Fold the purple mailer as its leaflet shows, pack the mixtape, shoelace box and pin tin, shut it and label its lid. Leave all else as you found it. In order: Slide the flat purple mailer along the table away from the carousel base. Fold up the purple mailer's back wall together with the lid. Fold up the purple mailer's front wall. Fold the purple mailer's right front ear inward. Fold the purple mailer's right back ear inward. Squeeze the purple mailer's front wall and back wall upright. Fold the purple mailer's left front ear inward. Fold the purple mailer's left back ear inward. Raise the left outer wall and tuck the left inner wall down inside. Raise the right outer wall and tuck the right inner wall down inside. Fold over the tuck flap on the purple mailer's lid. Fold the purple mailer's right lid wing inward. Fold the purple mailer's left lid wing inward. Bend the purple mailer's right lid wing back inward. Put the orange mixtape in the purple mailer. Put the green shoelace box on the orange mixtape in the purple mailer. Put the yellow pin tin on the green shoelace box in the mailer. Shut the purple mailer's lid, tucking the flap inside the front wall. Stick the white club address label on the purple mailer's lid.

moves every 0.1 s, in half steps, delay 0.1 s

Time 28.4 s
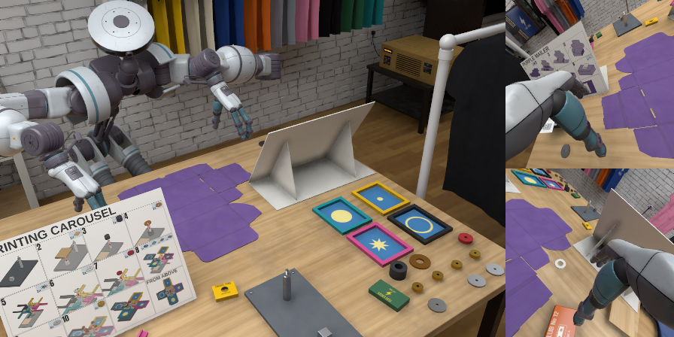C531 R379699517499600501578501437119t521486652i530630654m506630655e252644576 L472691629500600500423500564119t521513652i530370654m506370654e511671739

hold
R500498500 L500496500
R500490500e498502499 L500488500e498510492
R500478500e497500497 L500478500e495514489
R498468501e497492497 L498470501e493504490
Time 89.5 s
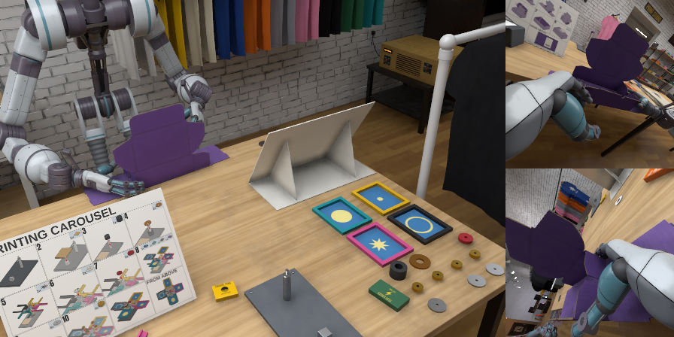C531 R384717609582500557556520419119t522470642i530646643m506647644e241714676 L416715674433550445438503578058t522481653i530403654m506403654e397716829

L537506447
Rt499500500 L532506445500502500500e532516440
L524506441500506500500e536514437
Rt500499500 L509504437500514500500e552508435
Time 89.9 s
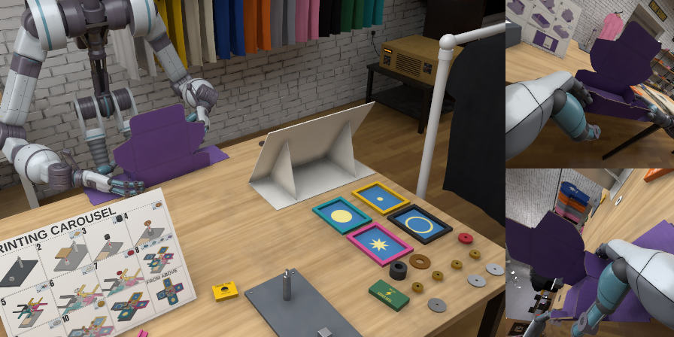C531 R384717609582500557556520419119t521470642i530646643m506647644e241714676 L423717662432550446439501579057t522481653i530405654m506403654e406720814

L496504438500522500500t500498500i500500501m500501500e562504434
Rt501500500 L484504444500522500500t500495500i500504500m500505500e550502437
L477502450500518500500t500492500i500507500m500508500e532502447
L475500459502510499500t500490500i500510500m500510500e515504458
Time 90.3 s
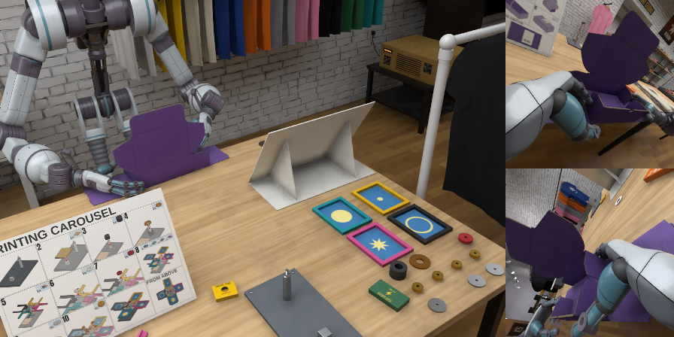C531 R384717608582500557555520419119t522469642i530646643m506647644e240714676 L422717650425549457451501587051t522478653i529408654m506406654e417720801

L480500468t500490500i500510500m500511500e499508469
L483500478500498500500t500490500i500511500m500511500
L485500486t500503500i500499500m500511500
L485500492500496500500t501492498i500503499m500499499
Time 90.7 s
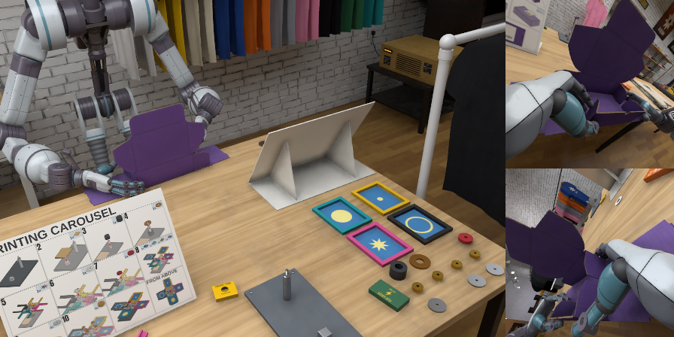C531 R384717608582500557555520419119t522469642i530646643m506647644e240714676 L417717645424550459453501588030t521470654i529420655m506420654e416722796

L487502498500494500500t502482495i500508497m500499498
L488502501500494500500t503473492i500515495m500501497
L488500501500494500500t503478494
L489498499t502483495i500511497m500506499
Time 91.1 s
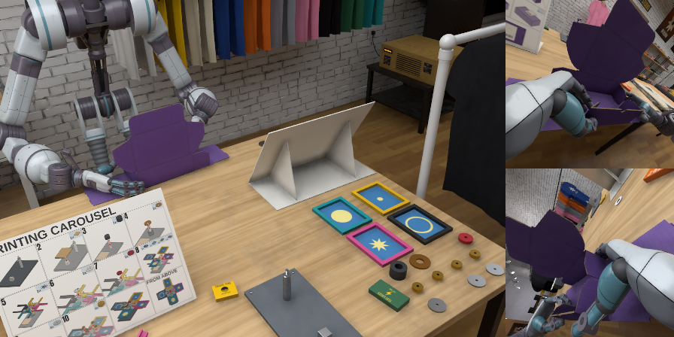C531 R384717608583500556555520419119t522469642i530646643m506648643e241714676 L415717645425550456450501586013t522458650i529428651m506422652e412723798

L492500500t502488497m500505500
R499518502507496488500 L494502500t502489498i500508499m500505500
L492502500t502489497i500510497m500504499
Rm497493502 L489502499t503487497i500512497m500504500
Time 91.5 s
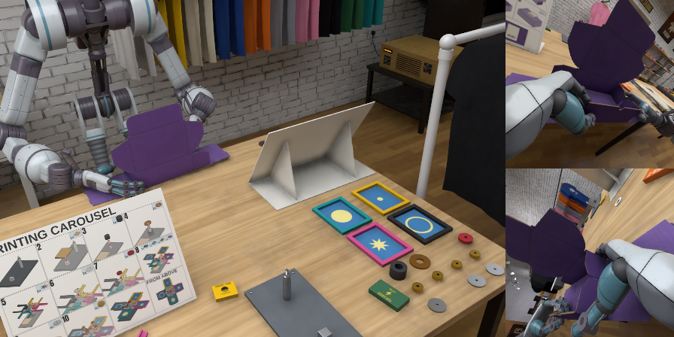C531 R384717608583500556555520419119t522469642i530647643m506648643e240714676 L414716646426550455449501586003t521453649i529430652m506428651e411723799

L489502499m500504500
L491502497t503489497i500510497m500502500
R501516502m497493502 L490502495t503490497i500508498m500502500
Lt502494499i500505499m500500501
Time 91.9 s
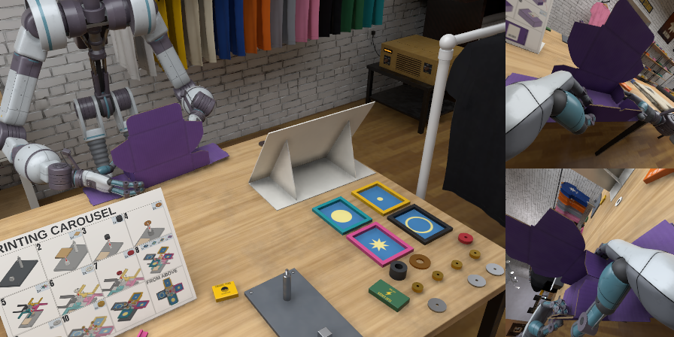C531 R384717608582501557555520419119t522469642i530646643m506647643e240714676 L413716647426550455448501586002t521454650i530432653m506431652e410723800

Rt499500500m496493502 Lt502497500i500503500m500499501
Lt502500501i500501500m500498501
L494504493t501500500i499500500
L499502498i500501500m500501500
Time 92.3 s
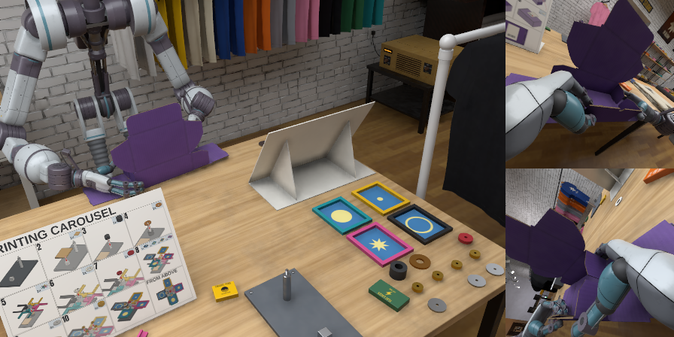C531 R383717608582501557556520419119t521469642i530646643m506646644e240714676 L412716646426550455449501586005t521456652i530431653m506429653e410723800

L504502501t499499499i500500499
L512502505m500500499
Rt500501500 L519502509t499500500i500500499
L527500515i500499500m500498500
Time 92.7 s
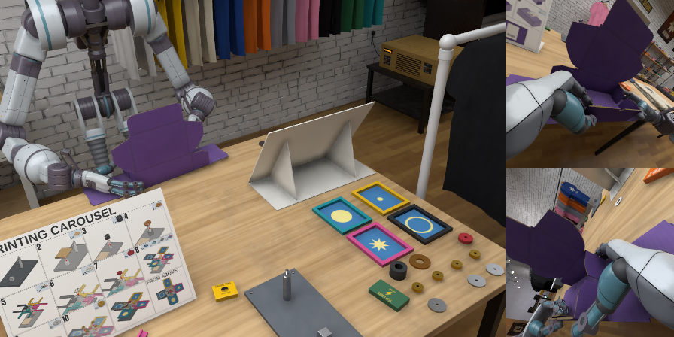C531 R383717608582501557555520419119t521469642i530646643m506646644e240714676 L413716647426550455449501586006t521457652i530430653m506430652e411722801

L535500519t500502499i500497500m500496500
L546502528t500508500i500490501m500491501
Rm496494502 L555502530t501514501i500484501m500487502
Rt500499500 L570498519501500502500t501515502i500484501m500486502
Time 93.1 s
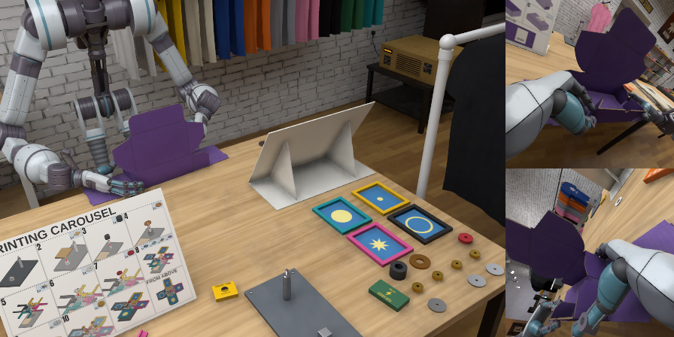C531 R383717608582501557555520419119t521470642i530646643m506646644e240714676 L420716651426550455449501586014t521460651i530426653m506425652e415720805

Rm496494501 L579496500t501514501i500487500m500487501e538488489
L589494476501498504500t500512500i500489500m500487500
L593494456500498506500t500508500m500491500
Rm497495501 L590494438500498506500t500504500
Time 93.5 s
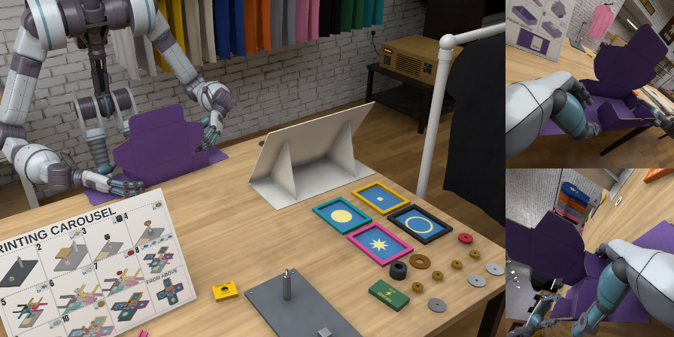C531 R383717608582501557556520419119t521469642i530646643m506646644e240714676 L439715651425548455448500586053t521479653i530406654m506406654e426717799

L580500426500498506500
L571502416500496506500
L563504410502496506500
L554504407502498506500
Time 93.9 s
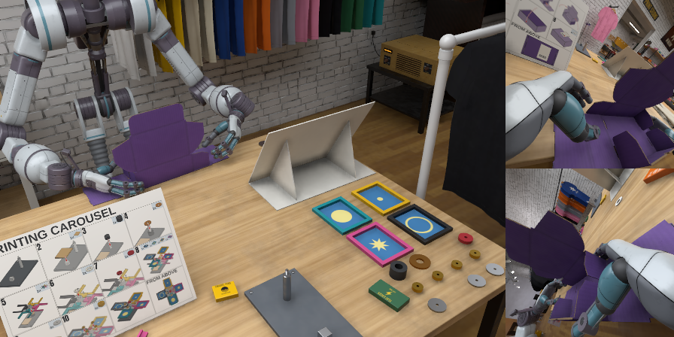C531 R383717608582501557556520419119t521469642i530646643m506646644e240714676 L456714635423543454448497585058t521482653i530403654m506403654e436715780

L541506406500496506500
L510510414
Rm496496501 L479512429501496502500
L463512467
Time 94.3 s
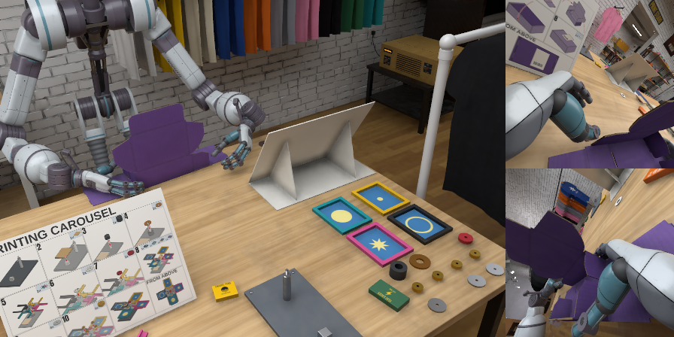C531 R383717608582501557555520419119t521469642i530646643m506646644e240713676 L461715617421540453447495585058t521482653i530403654m506403654e437713763

L462514505
L465516535
Rm496496500 L466514548
Rt501501500 L461514545e467518551
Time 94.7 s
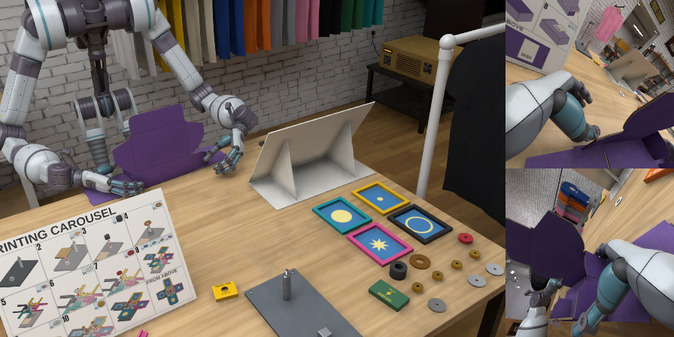C531 R383717608582501557556520419119t521469642i530646643m506646644e240713676 L454717619422540452446495584057t521481653i530403654m506403654e433717770

Rm496497500 L451514533500498500500
L444512516500496500500
L440508503500494500500t500498500i500501500m500501500
Rt500499500 L444504494t500495500i500505500m500505500
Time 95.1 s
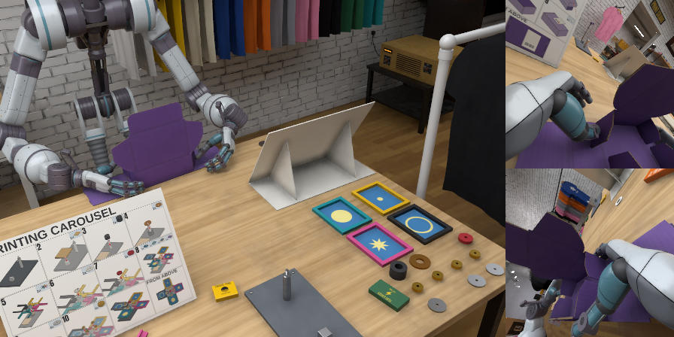C531 R383717608582501557556520419119t522470642i530646643m506646644e240713676 L443720626423540450444495583056t522480653i530403654m506403654e425720778

L453502489500496500500t500491500i500508500m500508500
L472500490t500490500i500510500m500510500
Lt500491500i500511500m500511500
Lt500491500i500511500m500511500
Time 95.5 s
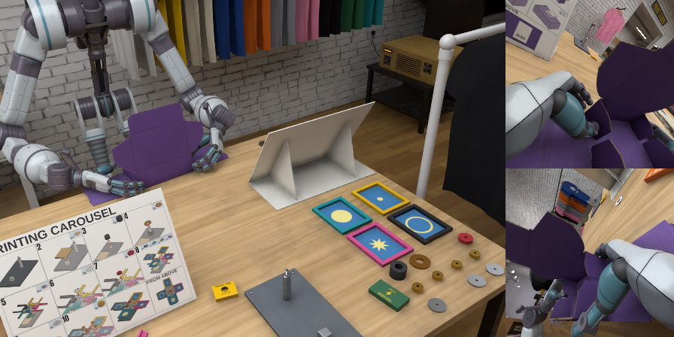C531 R383717608582501557556520419119t521469642i530646643m506646644e240713676 L435719624425541448442495581037t521470653i530413654m506413654e421722778

Lt500491500i500511500m500511500
Lt500498500i499500500m500500499
Rm497497501 L497502497t501495498i500504498m500501498
Rm497498501 L486500496t502486495i500509496m500504497
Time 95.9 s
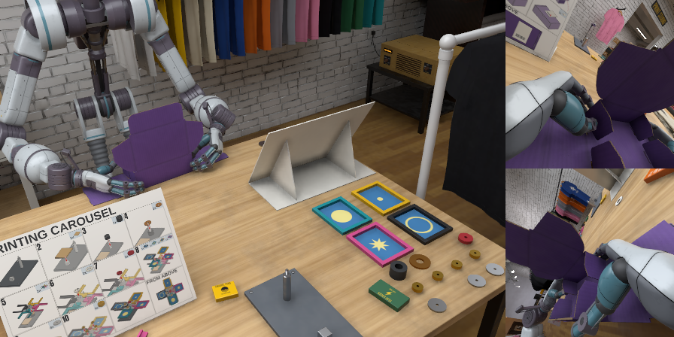C531 R383717608582501557556520419119t521469642i530646643m506646644e240713676 L435719624425540448442495581023t521463653i530420655m506420654e421722778

L475498493t503480493i500514495m500507497
L474498491501502502500
Rm497500500 L478500488501504502500t502488497i500512497m500508499
L487500485500506500500t501492498
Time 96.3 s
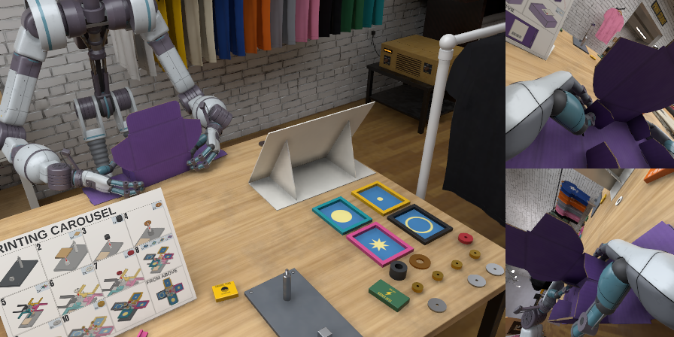C531 R383717608582501557556520420119t522469642i530646643m506644645e240713676 L432718623424540448442495581002t523449648i530428651m506424651e420723777

Rm497502499 L491500484500506500500i500511497m501507499
L489502483500506500500t501492498i499512497m501507498
Rm497502499 L486502481502506499500i499511497
Rm497502499 L486502481t501493498i499509497m500506499
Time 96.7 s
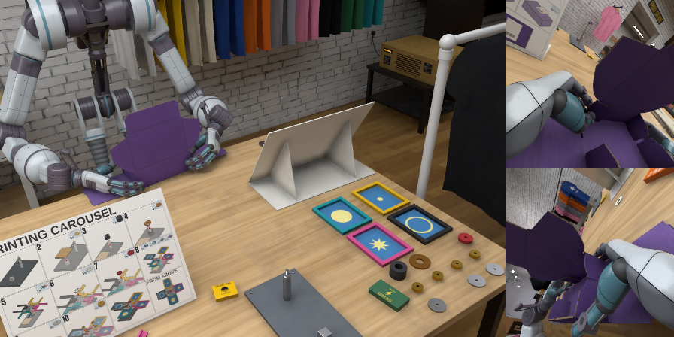C531 R383717608582501557556520419119t522469642i530646643m506645645e240713676 L432718621423540451445496583000t522449649i530430652m506427652e422722775

Rm497502499 L487504483501504502500t501495499i500507498m500504499
Rt500501500m497502499 L487504483501502502500t501497500i500505499
Rm496502499 L487502483t501499500i500503499m500502499
L489502484t501499500i500502500m500501500
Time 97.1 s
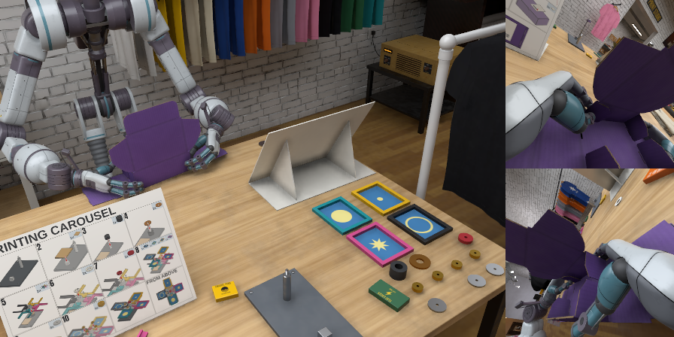C531 R383717608582501557556520419119t522470642i530646643m506646644e240713676 L431717619422540452446495584002t521452650i529431653m506428652e422721772

L494502487t501498500m500501501
L497502490t501498500
Lt501499500
L498504494t501500501i500501500
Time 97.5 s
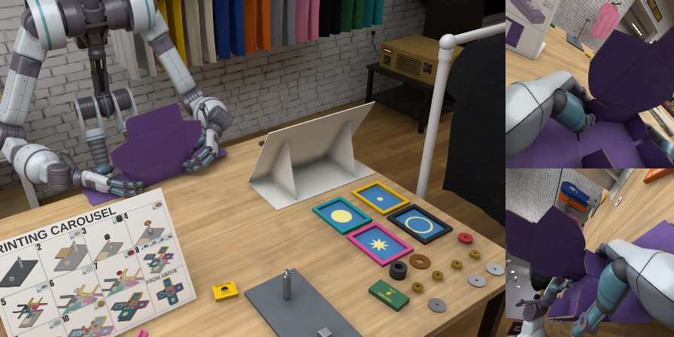C531 R383717608582501557556520419119t522470642i530646643m506647643e240713676 L431717618422540452446495584004t521453651i529430653m506429653e423721771

Rt500499500m497501500 Lt501502501m500500501
Lt501503501i500500501
Lt500501500
L504502499t500499500
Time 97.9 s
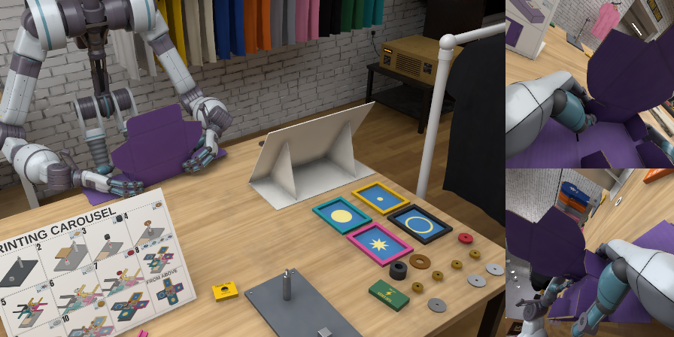C531 R383717608582501557556520419119t521469642i530646643m506647644e240713676 L431717617422540452446495584007t521456652i529429654m506429654e422721771

L509502502i500501499m500500499
L514502506t500499500i500500499
Rm497500500 L520502511i500499499m500499499
L527502515t500500499m500498500
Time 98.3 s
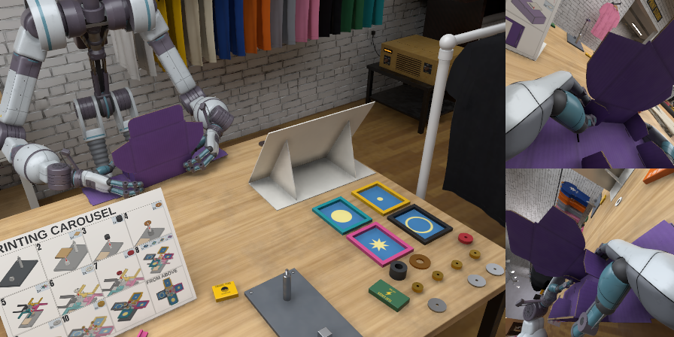C531 R383717608582501557556520419119t521469642i530646643m506647644e240713676 L432717619422540452446495584008t521457653i529428654m506428654e424721772

L537502520t500502499i500497500m500497500
Rt500501500i500499500 L548504528t500507500i500493500m500492500
L552502535t500504501i500497501m500497501
L542500538494504493500t500506501i500495501m500495501
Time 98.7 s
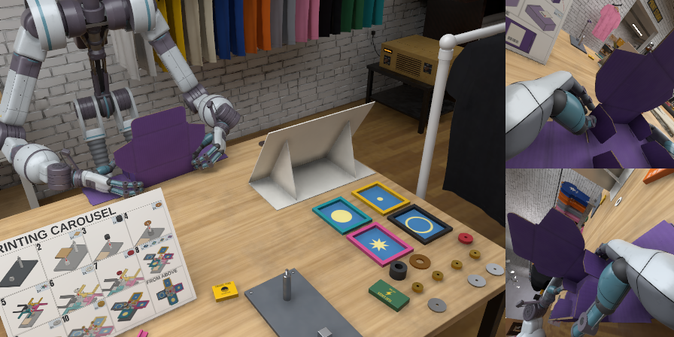C531 R383717608582501557556520419119t521469642i530646643m506647644e240713676 L441717624422540452446495584017t521461652i529423654m506423654e428719777

Rm497500500 L526498538486508487500t500506501i500495501m500495501
L509496539480510481500m500495500
L497494540477512478500
L491492540474512476500
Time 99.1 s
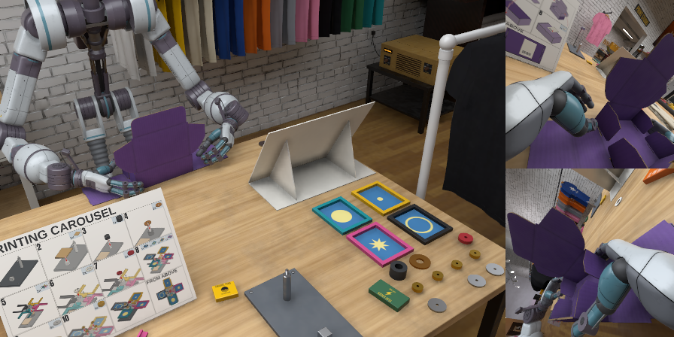C531 R383717608582501557556520419119t522470642i530646643m506647644e240713676 L445716633424544452451511587029t521467653i529418655m506418654e427719784

Rm497499500 L491494540474514476500e474510526
L491492540474514476500
L491494540474514476500
L489494541474514476500
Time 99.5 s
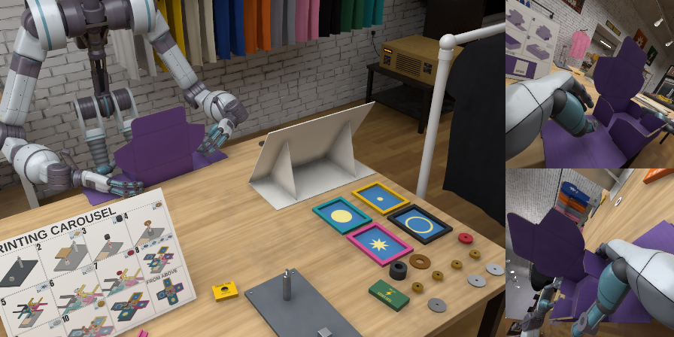C531 R383717608582501557556520419119t522470642i530646643m506647644e240713676 L443714642428548450464536586030t521467653i529417655m506417654e422721790

L491494540474514476500
L493494540476514476500
L497496538476514476500
Rt500499500 L499500538475514478500
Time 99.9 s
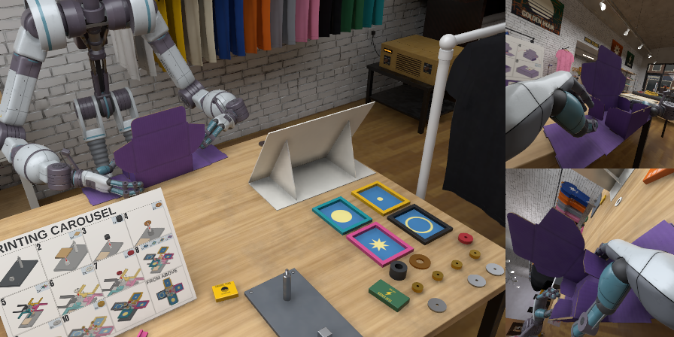C531 R383717608582501557556520419119t522470642i530646643m506647644e240713676 L442712651433551447480557580030t521467653i529417655m506417654e417722794

L501504539475514478500
L501504539474514476500
L501504539476514476500
L504504541476514476500
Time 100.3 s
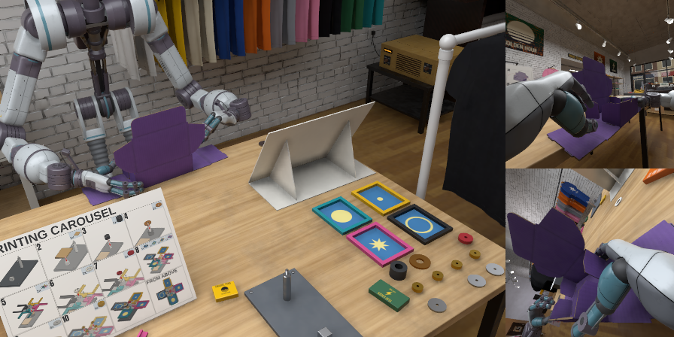C531 R383717608582501557556520419119t521469642i530646643m506647644e240713676 L442712660437552443499574568030t521467653i529417655m506417654e414723796

L504504541476516476500
Rt500501501 L503502539476516476500
Ri501500500 L503506537476514476500
Rt500501500 L504522528480512481500
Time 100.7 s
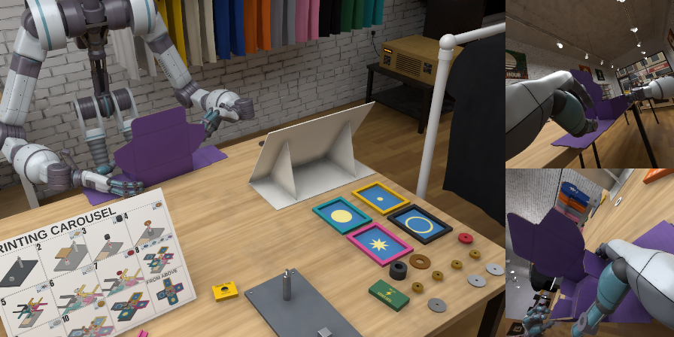C531 R383717608582501557556520419119t521469642i530646643m506647644e240713676 L442713668440553439517582554030t521467653i529417655m506417654e413723798

L505540517485510486500
Rt500501500 L506534507493506492500
Ri500499500
hold
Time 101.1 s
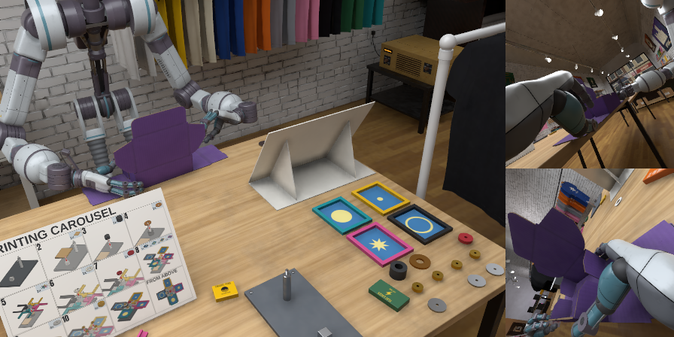C531 R383717608582501557556520419119t521469642i531647643m506647644e240713676 L443718673443552437530585542030t521467653i529417655m506417654e412723797

Ri499499500
Rt500502501i499500500m498499500 L499504498
Rt500506503i499497501m500497501 L494522495
Rt500510504i500494502m500496501 L491540492500498500500
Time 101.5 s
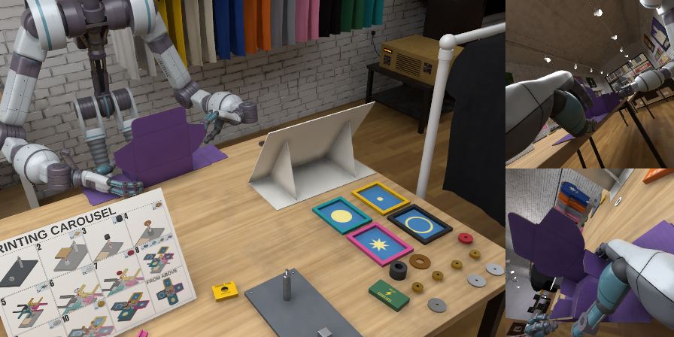C531 R383717608582501557556520419119t521470642i530646642m506647644e240713676 L443720673443552437531585543030t521467653i529417655m506417654e412723797

Rt500512505i500493503m499495501 L498542480
L509528468
L520512461
Rt500508503 L522500460
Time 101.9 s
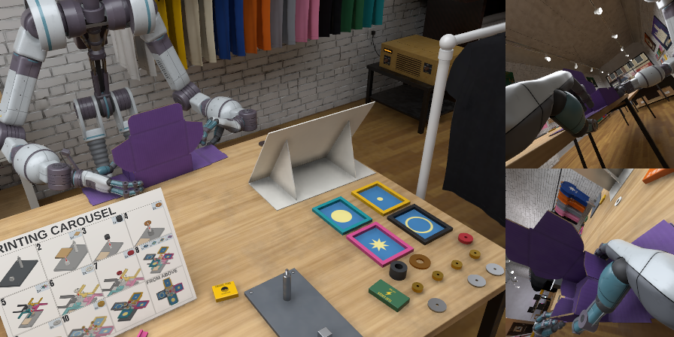C531 R383717608582501557556520419119t521476644i530641644m507645644e240713676 L443726668443552436530585542030t521467653i529417655m506417654e411724794

Ri500497502m499496502 L518482470
Rt500508503 L510470485
Ri499496502m499495502 L504456493
L498448494
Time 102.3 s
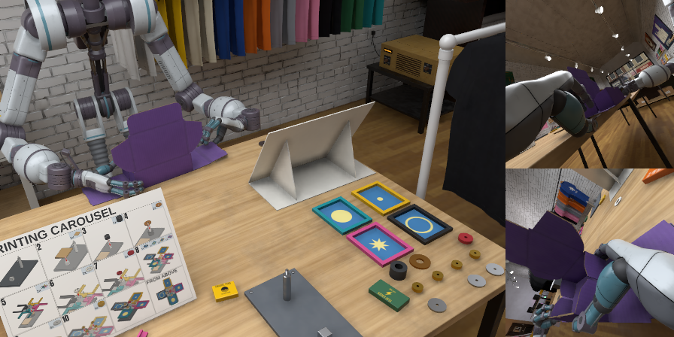C531 R383717608582501557555520419119t521477645i530640645m507645645e240713676 L446719663443552437530585543030t521468653i529417655m506417654e416723788

L493442490
Rt500508504i500496502m499495503 L487440483t501499500
L482438476
L478440469
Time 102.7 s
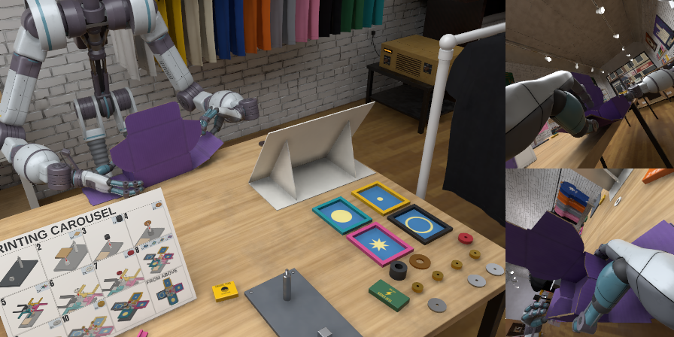C531 R383717608582501557555520419119t520476646i530639646m507644646e240713676 L443706660443552437530585543031t522469654i529417655m506417654e418723788

Rt501510503i500496502m499494502 L473444464
L468448462
L462454457t500497499
L462458457
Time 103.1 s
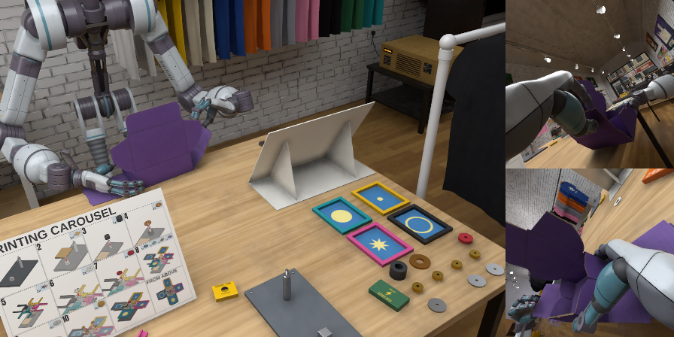C531 R383717608583501556555520419119t521477646i530639646m507644646e240713676 L436695653443553437530585543030t522468653i529417655m506417654e419723782

L477474471
L492492488t499498500
Lt499499500
L501502498
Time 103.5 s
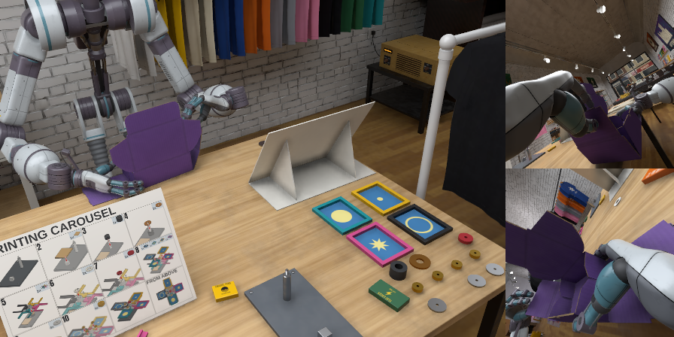C531 R383717608583501556555520419119t521477646i530639646m508644646e240713676 L433691649443552437530585543029t522467653i529417655m506417654e419723780

Rt501508503i500497501m499495501 L498500494
Rt500503501i500499500m499498500 L482496480499504498500
Rt500499500i500501500m500501500 L464492463496510493500
Ri500501500m500501500 L452492450496514493500
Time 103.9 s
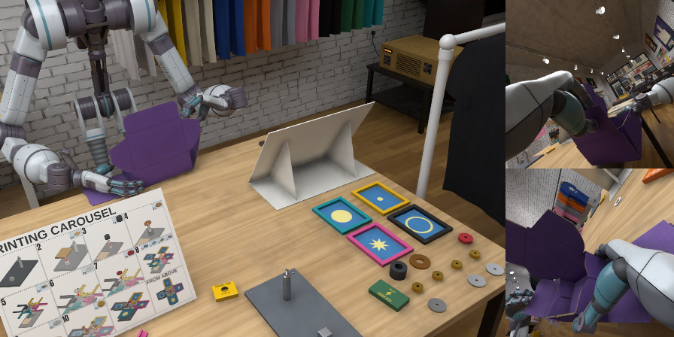C531 R383717608582501557555520419119t521477645i530640646m508645645e240713676 L431690647443553437532585542029t520467653i529417655m506417654e419723779

Rt502499499i500500499m500501499 L449498446498516492500
Rt501499500i500499500 L452506452502518493500
Rt501500500i500499500 L460516456506518492500
Rt498500500m498500500 L470524461511516488500t502498500
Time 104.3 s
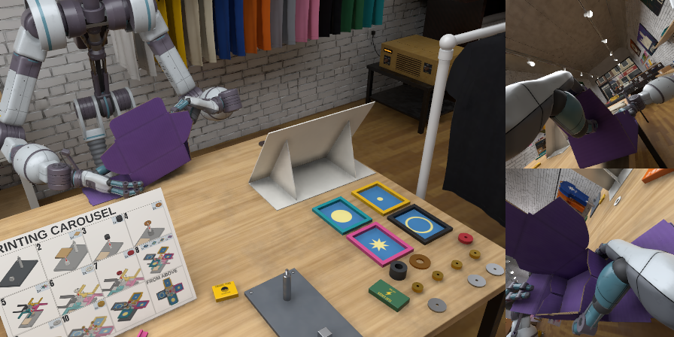C531 R383717608582501557555521419119t520474644i531643644m509646644e240713676 L421690637438557445543582537031t520468653i529417655m506417654e424721766

Rt498502500 L478528469516516483500
Rt497502500i499497501m498499500 L487530477517514480500
Rt499502500 L495530483518514478500t502497500i500498499m500498500
Rt502502500i499496501 L501526489520512475500
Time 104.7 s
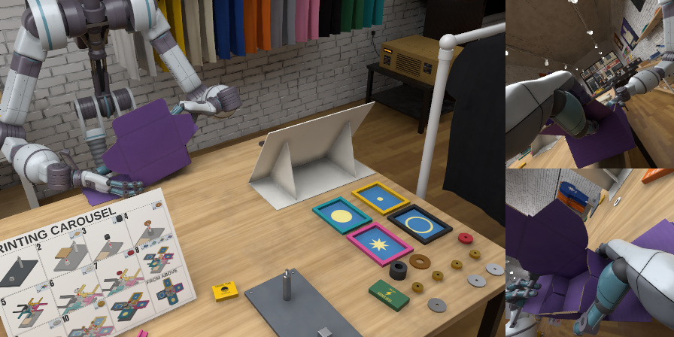C531 R383717608582501557555521419119t518475644i531643644m508647644e240713676 L420695635444572460560569541032t522469653i529417655m506417654e435715761

Ri499496502m498498501 L507520494519508473500i500498500
Rt503501501i499496502 L513518500519504472500
Ri499496502m497498501 L519514507519504472500t499500500i500498500m500498500
Ri499495502m497498501 L519516507515502475500t499501500
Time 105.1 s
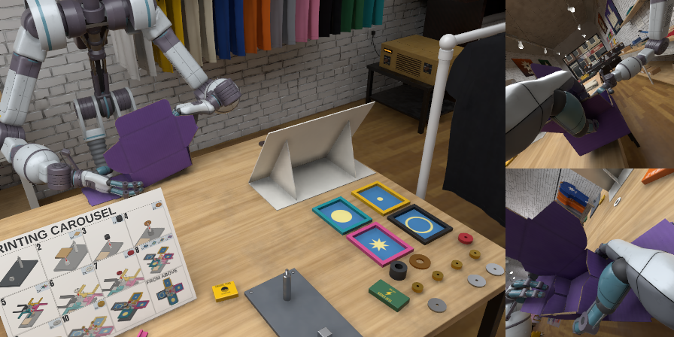C531 R383717608583501556555520419119t520475644i531643644m508647644e240713676 L423699636457586472572551546032t523468653i529415655m506415654e443710759

L516522506513502480500m500499500
L507532502t498501500
Rm497497501 L502538499501500498500t499501500
Ri499496502 L499544498499500502500t499502500
